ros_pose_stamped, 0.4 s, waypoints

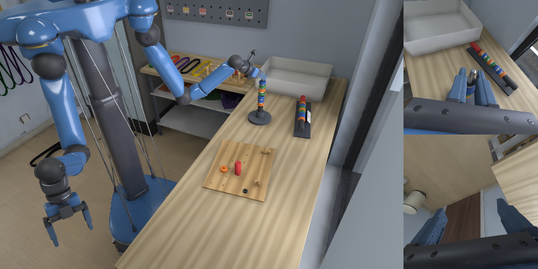R 548 -417 241, 35 -15 -93, 3 99 -15, 94. L 344 731 292, 17 80 -58, 98 -21 0, 19. Base. Camera 1205 -366 1003, -62 47 -63, 64 77 -6
right_pose: {position: {x: 0.5482, y: -0.4170, z: 0.2414}, orientation: {x: 0.001, y: 0.981, z: -0.075, w: 0.177}}
right_gripper: {position: 0.0940}
left_pose: {position: {x: 0.3443, y: 0.7309, z: 0.2920}, orientation: {x: -0.691, y: -0.558, z: -0.358, w: 0.288}}
left_gripper: {position: 0.0193}
base: {forward: 0.0000, left: 0.0000, turn_left: 0.000}

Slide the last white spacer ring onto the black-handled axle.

right_pose: {position: {x: 0.5482, y: -0.4171, z: 0.2413}, orientation: {x: 0.001, y: 0.981, z: -0.075, w: 0.177}}
left_pose: {position: {x: 0.3440, y: 0.7303, z: 0.2819}, orientation: {x: -0.691, y: -0.558, z: -0.359, w: 0.288}}
left_gripper: {position: 0.0366}
base: {forward: 0.0001, left: -0.0001, turn_left: 0.000}
